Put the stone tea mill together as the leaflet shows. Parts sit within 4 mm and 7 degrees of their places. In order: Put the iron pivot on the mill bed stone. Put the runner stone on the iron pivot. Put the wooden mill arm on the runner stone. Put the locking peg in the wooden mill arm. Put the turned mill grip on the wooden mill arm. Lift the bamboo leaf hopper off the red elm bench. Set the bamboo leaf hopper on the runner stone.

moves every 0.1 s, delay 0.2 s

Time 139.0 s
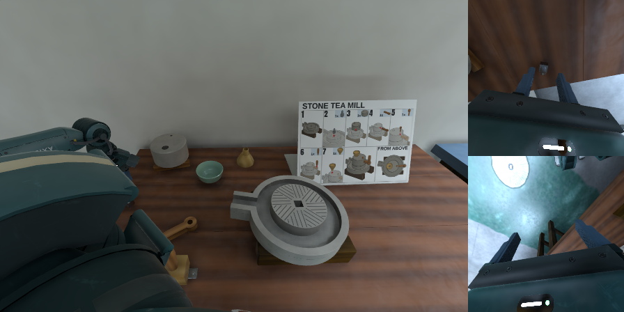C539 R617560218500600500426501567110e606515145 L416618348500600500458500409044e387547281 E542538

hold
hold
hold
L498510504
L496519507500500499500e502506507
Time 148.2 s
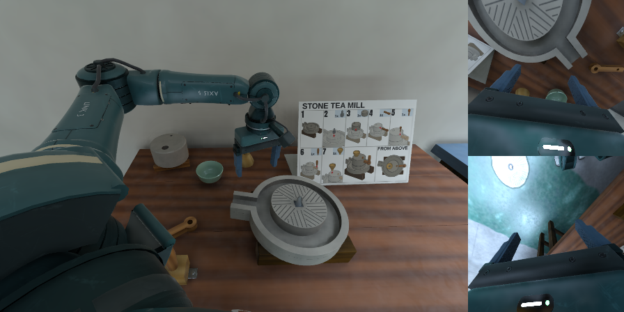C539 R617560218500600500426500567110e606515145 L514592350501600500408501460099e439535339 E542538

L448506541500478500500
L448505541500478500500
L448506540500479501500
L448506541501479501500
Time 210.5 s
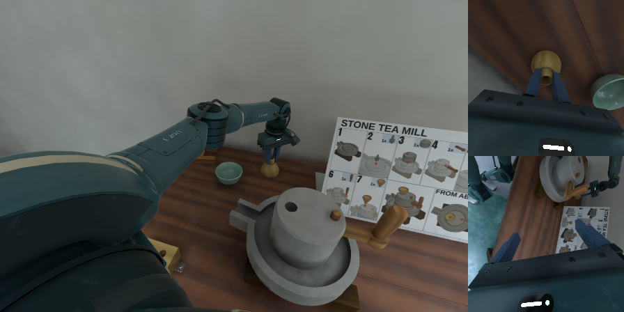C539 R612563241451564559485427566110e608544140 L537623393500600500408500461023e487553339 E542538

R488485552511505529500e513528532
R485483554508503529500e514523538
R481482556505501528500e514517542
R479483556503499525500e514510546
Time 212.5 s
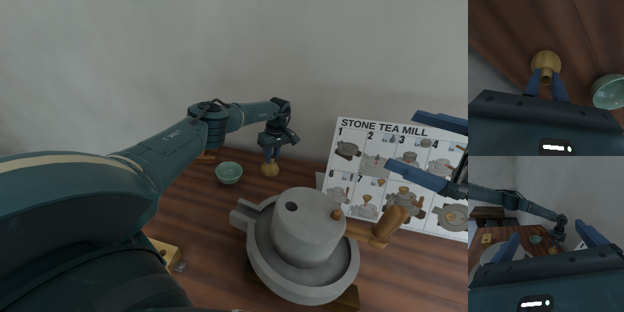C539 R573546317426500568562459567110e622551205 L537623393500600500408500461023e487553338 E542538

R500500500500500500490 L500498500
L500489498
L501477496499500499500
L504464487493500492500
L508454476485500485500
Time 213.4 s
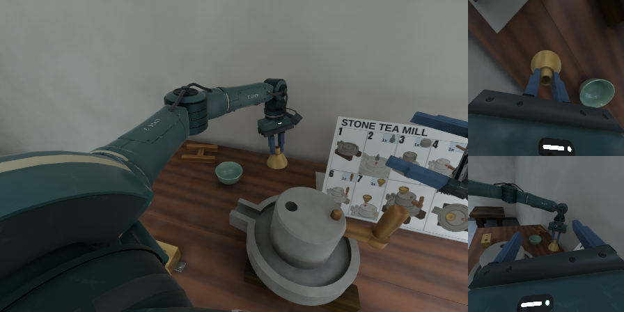C539 R573546317426500568562459567100e622551205 L541601382521596481409512459023e472545343 E542538

L511442465479500478500
L511441465479500478500
L510442466479500478500
L510442467480500478500
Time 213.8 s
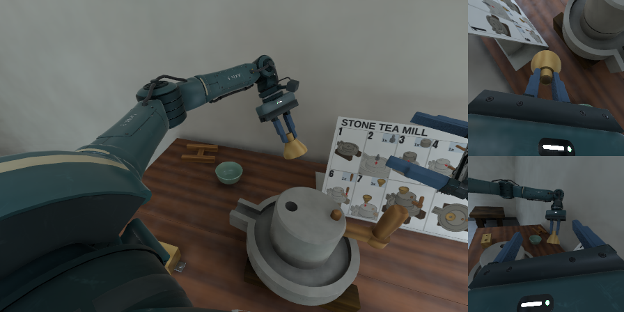C539 R573546317426500568562459567100e622551205 L544581370545579459415525455023e463544343 E542538

L509441467479500478500
L508443467480500478500e484505499
L508455468481500480500e484510497
L508472467483500482500e484516496
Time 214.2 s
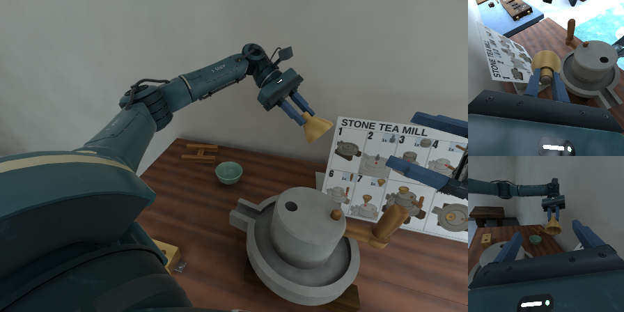C539 R573546317426500568562459567100e622551205 L549557356565547441424536446023e455546343 E542538

L511491462483500483500
L515504460485500484500
L518508465490500490500
L518505474
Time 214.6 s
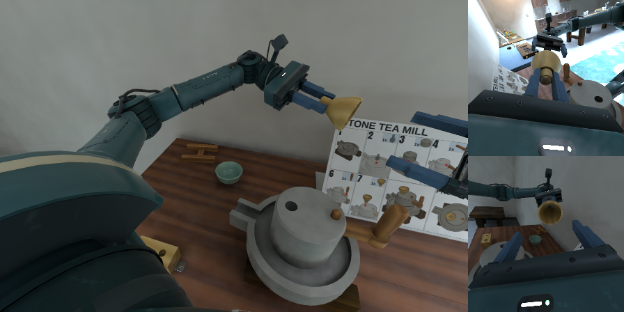C539 R573546317426500568562459567100e622551205 L553544339574509433436540435023e448555341 E542538

L512501486
L506501494
hold
hold
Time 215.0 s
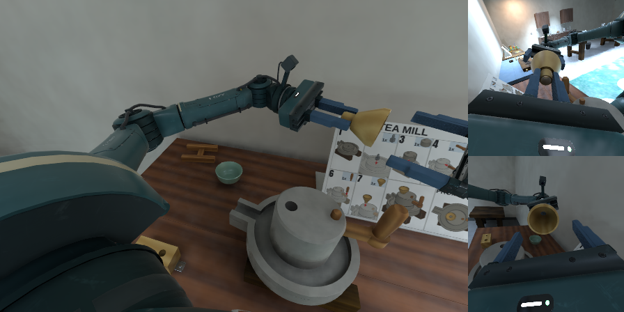C539 R573546317426500568562459567100e622551205 L559546330574500432438540433023e449558340 E542538

hold
hold
L500500500
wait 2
R493499504
R485498508
R479497512500500499500
R480498514
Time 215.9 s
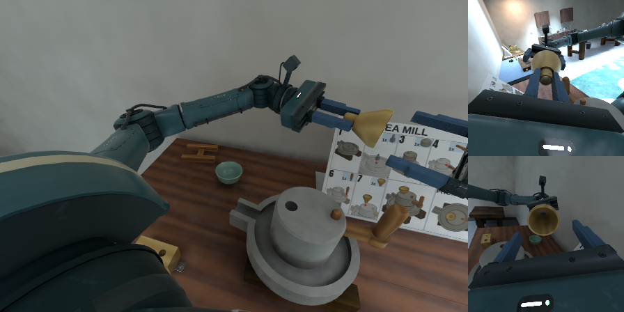C539 R572546318426500568562459567100e622551206 L559546330574501433438540433023e450558341 E542538

R483499513
R489500510
R495500505
R498500502
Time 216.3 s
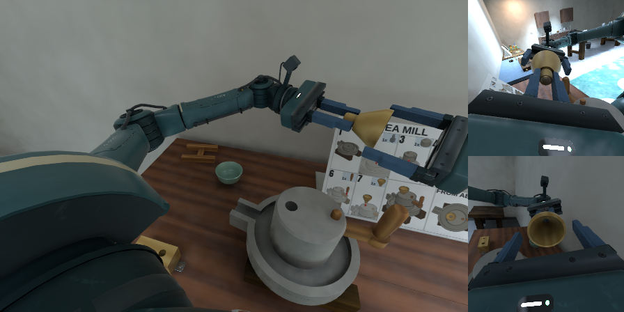C539 R564545323426500568561459567100e620550212 L559546330574501433438540433023e450558340 E542538

hold
R500500500500500500462
hold
hold
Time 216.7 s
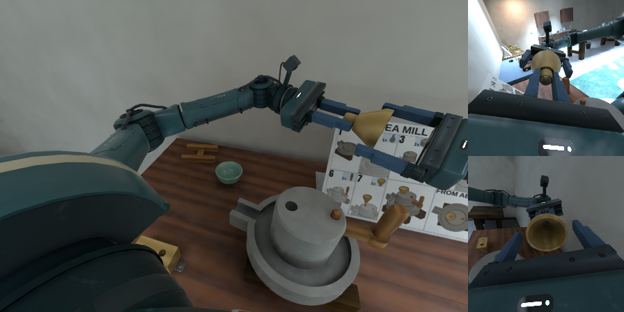C539 R563545325426500568562459567100e620550214 L559546330574501433438540433023e450558340 E542538

hold
hold
L501500501500500499500
hold
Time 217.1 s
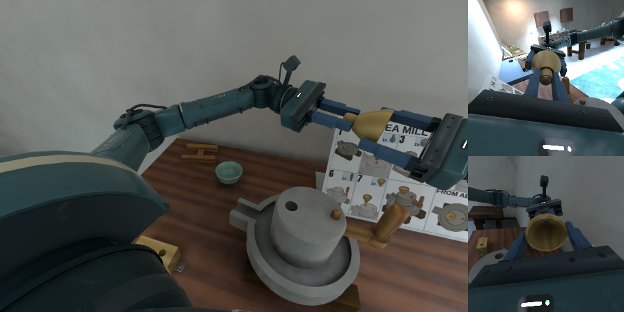C539 R563545325427500568562459567071e620550214 L559546330574501432438540433023e450558340 E542538

R500500499500500500500
hold
hold
R499500500
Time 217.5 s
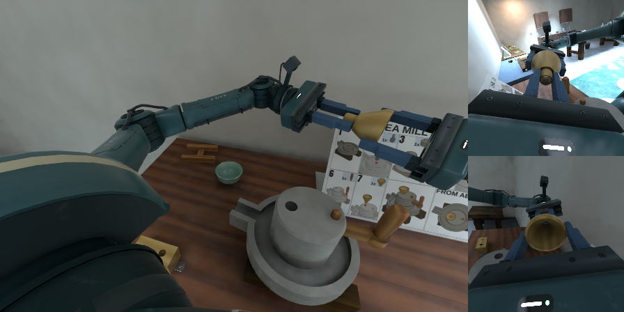C539 R563545325427500568562459567070e620550213 L559546330573500432438540433023e450558340 E542538

L500499501500499500525
hold
L500500500
hold
hold
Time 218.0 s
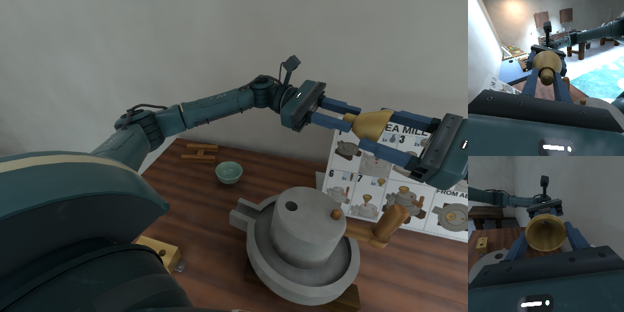C539 R563545324427500568562459567070e620550213 L559546330574500432438540433039e450558340 E542538

hold
L499500501
L493500506
R499500500499500499500 L485500513
R494502499496500495500 L477500521
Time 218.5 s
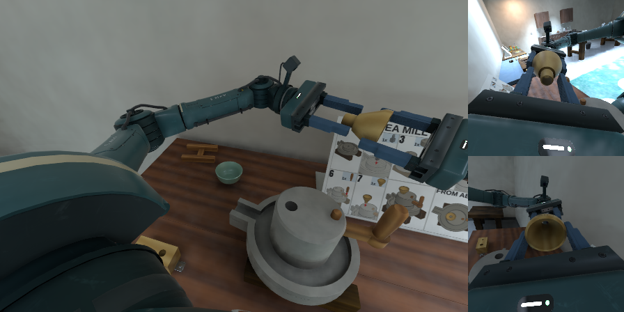C539 R563545325427500568562459567070e620550213 L559546330574500432438541433048e449558340 E542538

R488505497492500490500 L471500527
R480509495487499484500 L468500530e486493498
R475511494483499478500 L467500531e487492498
R471513493481499475500 L468500530
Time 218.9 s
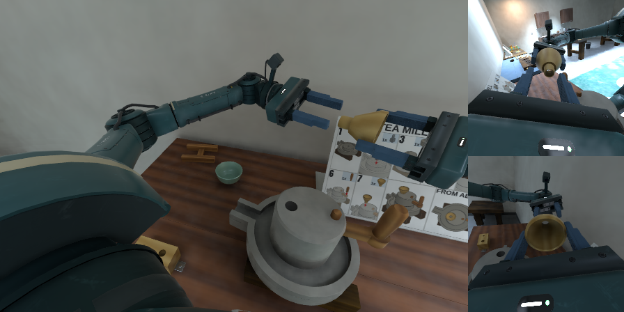C539 R560546324427509568559458569070e620544214 L551546338574500432438541433048e445557340 E542538

R472514491480498474500e463414519 L471500526
R472514490479498473500e450419522 L478500520
R473513490478498473500e441430524 L485499514
R474513489478498474500e436445525 L493499507
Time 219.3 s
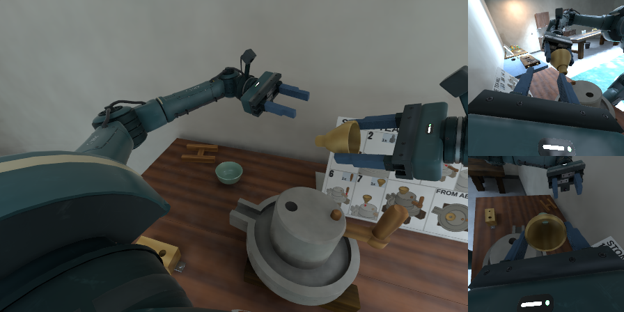C539 R549553320438555557542462582070e607505222 L536546351574500433438540433048e440555339 E542538

R474512489478497474500 L498500502
R475512489479497475500
R476512489479497475500
R479512489480497477500
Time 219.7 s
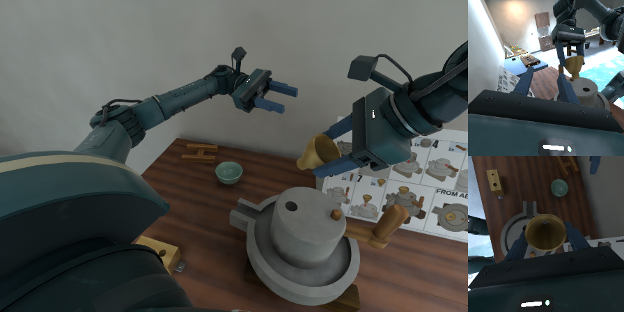C539 R539559316465588533527476593070e580487233 L534546354574500432438541433048e440555339 E542538

R482513490482497480500e456508527
R488516493486498486500e476515523
R493517495490499491500e488517519
R497512497495499495500e498512511
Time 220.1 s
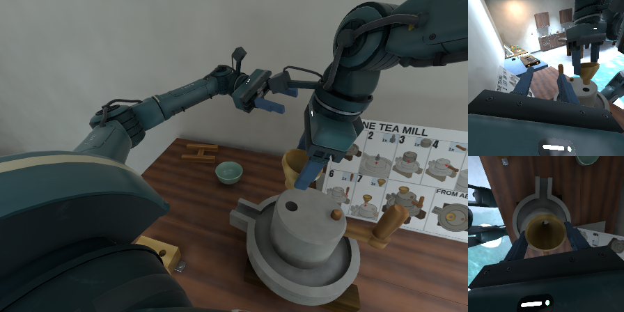C539 R532563312492599509520493598070e564487241 L534546354574500432438541433048e440555339 E542538

R498506499e503507505
Re506504502
hold
R500500500e507504501
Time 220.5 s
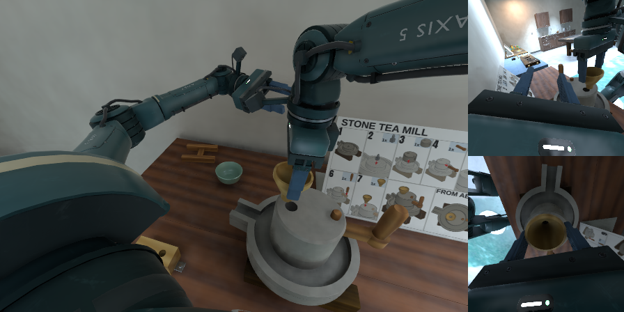C539 R530568311502600499519500598070e561492247 L534546354574500432438540433048e440555339 E542538

Re507504501
hold
hold
hold
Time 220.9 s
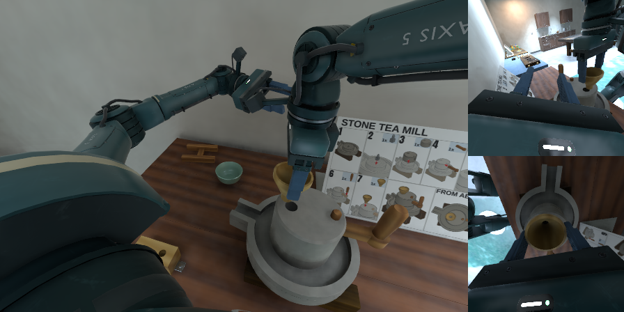C539 R530568311502600500519500598070e563494247 L534546354574500432438540433048e440555339 E542538

R501502499
R503504498e506503500
R504504498501500499500e509504501
R503504499e508504501
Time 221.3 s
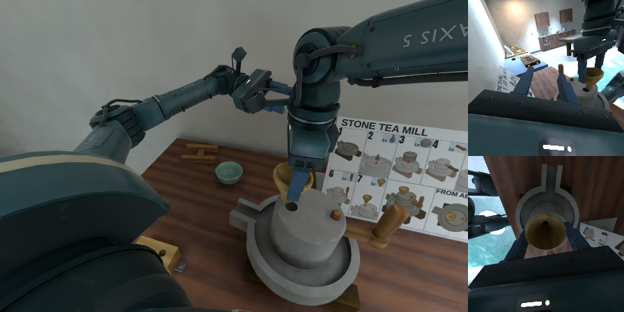C539 R530569310502600499519500598070e564494247 L534546354574500432438540433048e440555339 E542538

R503504498e505502500
R503505498500500499500e502501500
R503504499
R502504499501500499500
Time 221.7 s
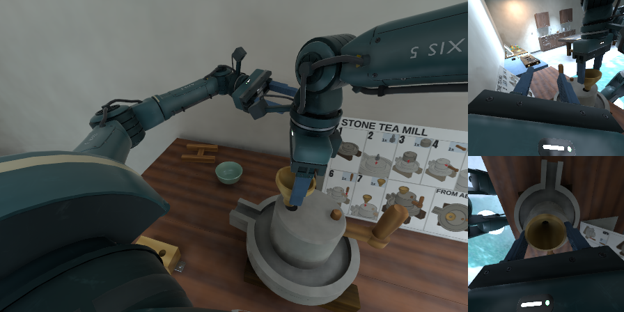C539 R532570310503600500519499598070e567495247 L534546354574500432438540433048e440555339 E542538

R502505498
R501505499
R501505500
R500506500
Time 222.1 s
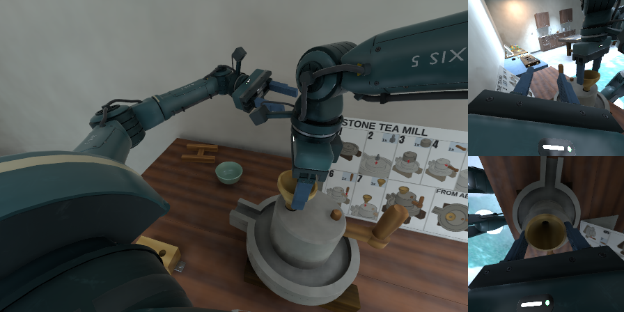C539 R532573309504600501519498598070e567495247 L534546354574500432438540433048e440555339 E542538

R500506500
R500506500
R500505500
R499505500
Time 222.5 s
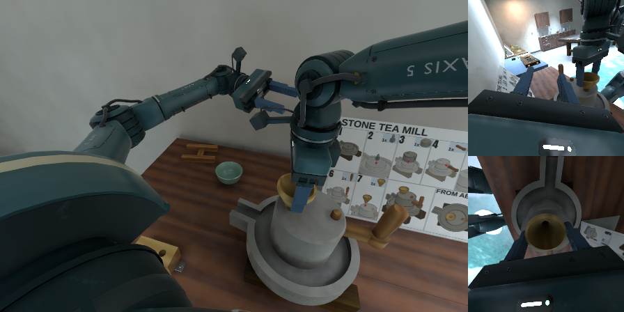C539 R532575309504600501519498598070e567496248 L534546354574500432438540433048e440555339 E542538

R499506500
R500506500
R500505500
R500505500
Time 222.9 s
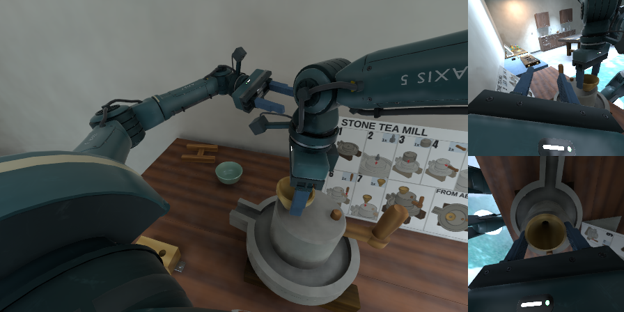C539 R532577309504600501519498598070e567497248 L534546354574500432438540433048e440555339 E542538

hold
hold
hold
R500501500500500500522
hold
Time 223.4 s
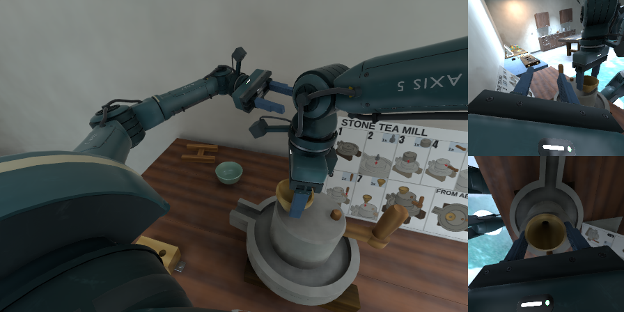C539 R532578309504600501519498598070e567497249 L534546354574500432438540433048e440555339 E542538

hold
hold
R500500500
hold
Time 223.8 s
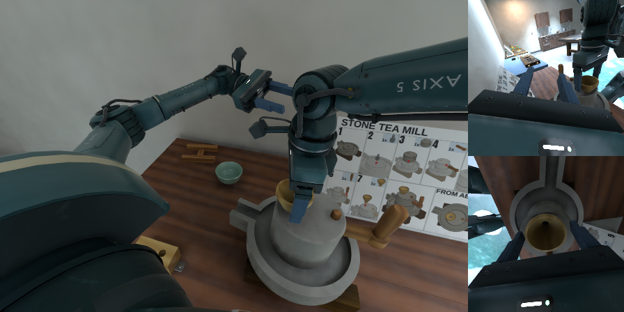C539 R532579309504600501518498598092e567497249 L534546354574500432438540433048e440555339 E542538

R500495500
R500485500
R501473499
R502464496
R506464487
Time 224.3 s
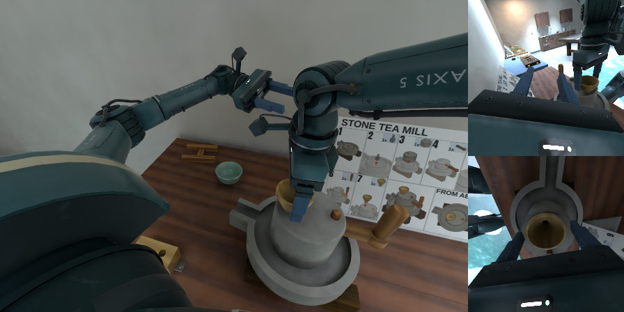C539 R532575309504600501519498598092e568495247 L534546354574500432438540433048e440555339 E542538

R511469475e511477474
R514476466
R515480464
R513485469
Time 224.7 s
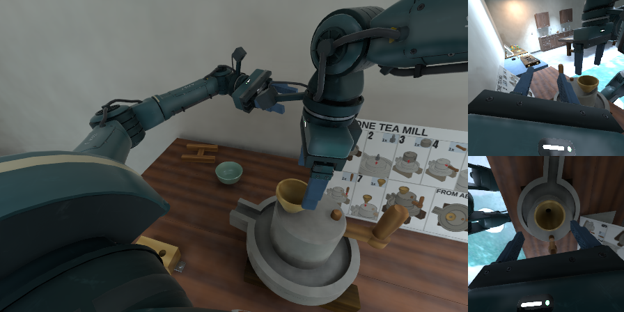C539 R535562304504600502519498598092e571489241 L534546354574500432438540433048e440555339 E542538

R510489477
R505493486
R502497494
hold
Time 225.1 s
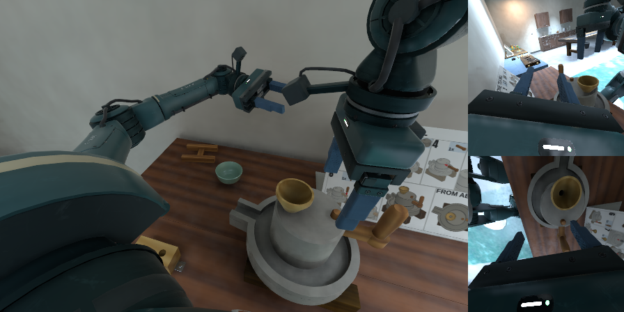C539 R540555291504600502519497598092e578482228 L534546354574500432438540433048e440555339 E542538

hold
hold
hold
hold
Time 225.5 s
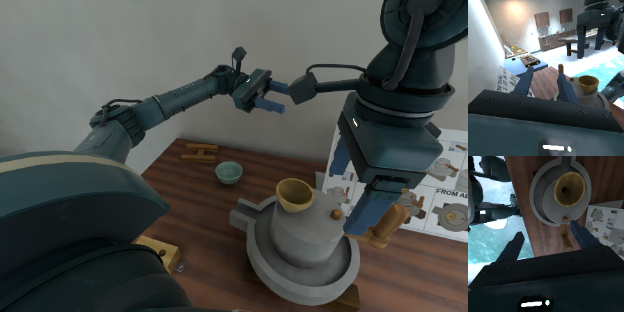C539 R540555290504600501519498598092e578482228 L534546354574500432438540433048e440555339 E542538

hold
hold
hold
hold
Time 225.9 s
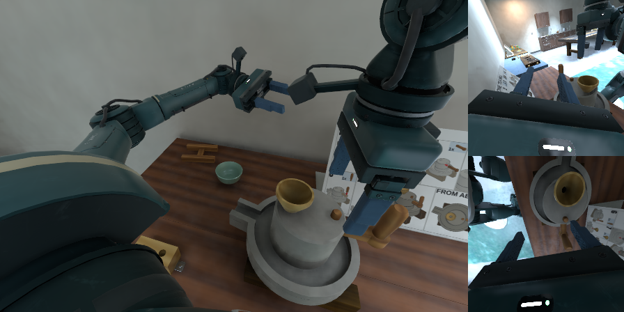C539 R540555290504600501519498598092e578482228 L534546354574500432438540433048e440555339 E542538

hold
hold
hold
hold
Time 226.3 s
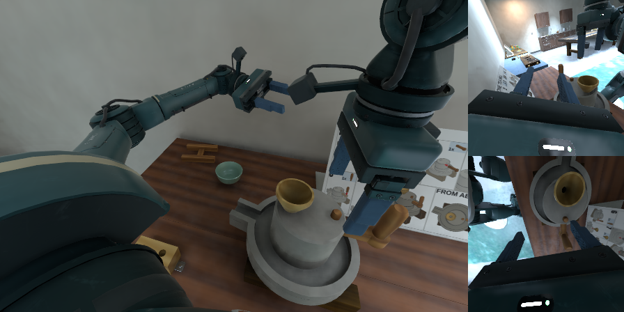C539 R540555290504600501519498598092e578482228 L534546354574500432438540433048e440555339 E542538

done
